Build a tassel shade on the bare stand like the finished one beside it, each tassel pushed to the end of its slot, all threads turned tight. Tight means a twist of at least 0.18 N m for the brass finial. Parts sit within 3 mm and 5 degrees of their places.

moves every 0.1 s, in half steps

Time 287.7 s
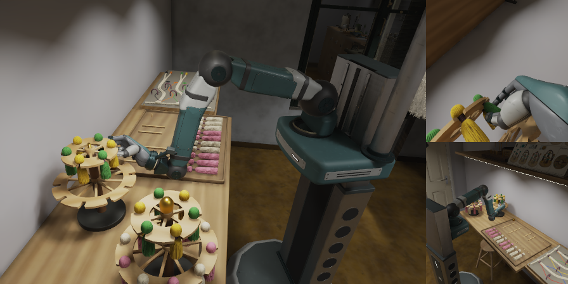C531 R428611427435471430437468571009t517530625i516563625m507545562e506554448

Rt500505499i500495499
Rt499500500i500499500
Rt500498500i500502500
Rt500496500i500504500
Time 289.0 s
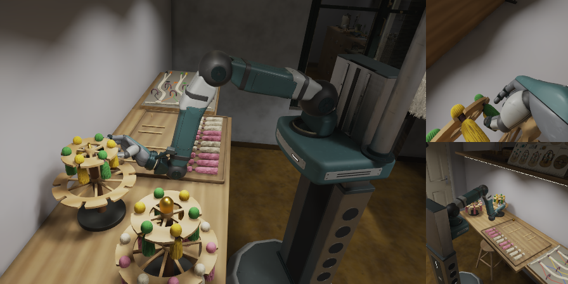C531 R428611427435471430437468571020t515522625i515572626m506543574e506554448

hold
R508504508500502500500
R516508520502504498500
R512510542512512492500
R502506558522520486500
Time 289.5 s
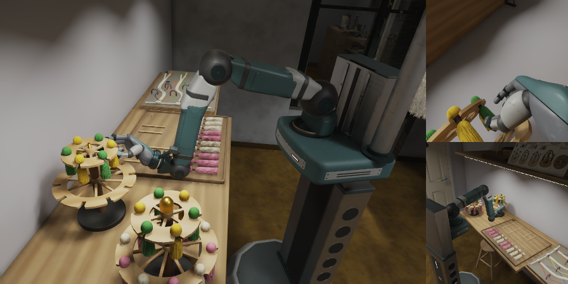C531 R430613432432475431439467572020t515522625i515572626m506544574e506553450

R478500562534524478500
R456494558544524470500
R448492558550524466500
R452494560550520464500
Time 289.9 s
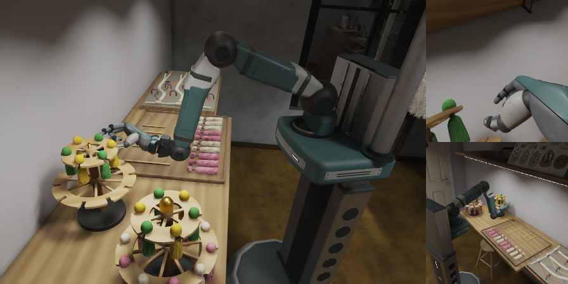C531 R422613444419507441444457571020t515522625i515572626m506544574e510541457

R460504564550518462500
R466516568550514462500
R474526570550510460500
R482534574550508458500
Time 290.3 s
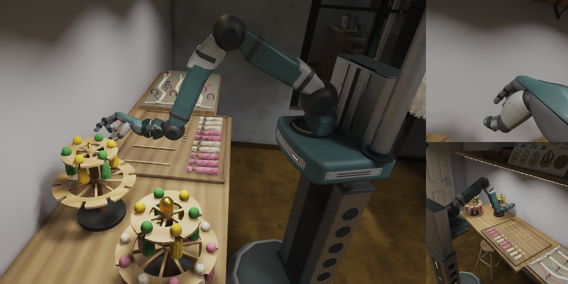C531 R415618458422547459438449560020t515522625i515572626m506544574e515532463

R492538578548504456500
R498542578548500456500
R506544578546496454500
R514544580544492454500
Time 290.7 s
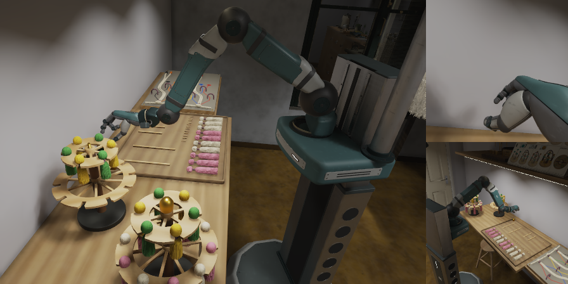C531 R415628474441579482423453543020t515522625i515572626m506544574e518528469

R524544580542490452500
R532542580540486452500
R540540580536482450500
R546536578534478448500
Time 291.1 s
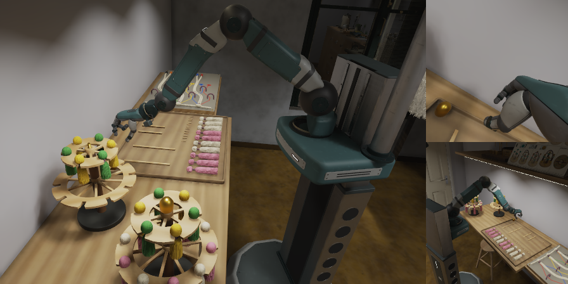C531 R422637491472596503407473524020t515522625i515572626m506544574e519527475

R552532576530474448500
R558528574526472448500
R564524572522468448500
R568518570518466448500
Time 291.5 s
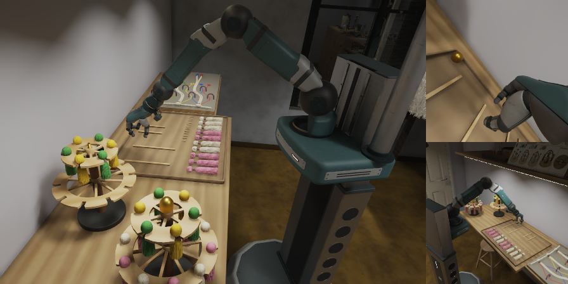C531 R435643507506598520400506502020t515522625i515572626m506544574e520528481

R572514568514462450500
R574510566508460450500
R576506562502458450500
R576502560498458452500
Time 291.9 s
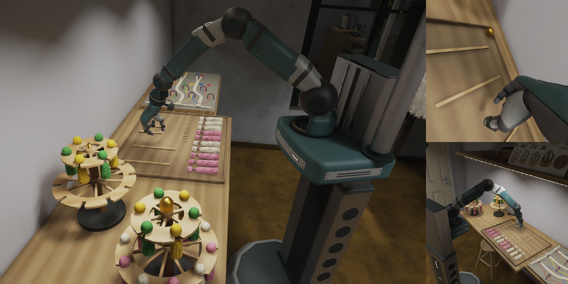C531 R451645521532589532412541476020t515522625i515572626m506544574e521530488

R578498558492456454500
R578496554488454456500
R578492550482454458500
R576492546476454460500
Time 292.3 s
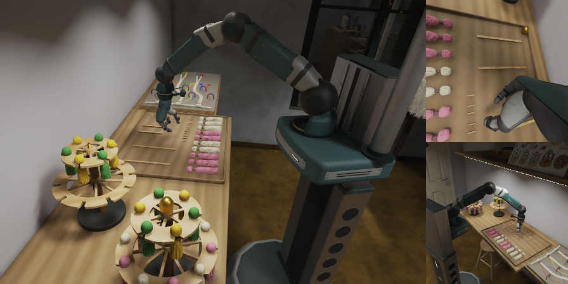C531 R468644532547580539440561447020t515522625i515572626m506544574e522534495

R574492542472454464500
R572492538466456468500
R568492536462458470500
R564494534458460474500
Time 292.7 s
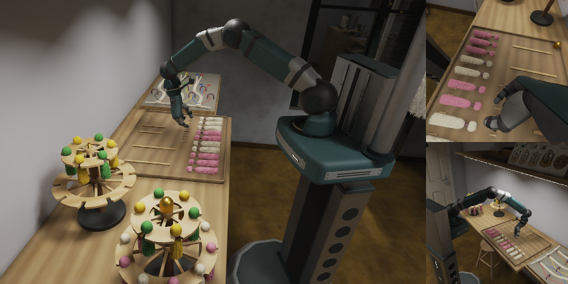C531 R483642541552577537476555420020t515522625i515572626m506544574e523541504

R560500532454460478500
R558502528452462482500
R556508526448466484500
R550512524448470488500
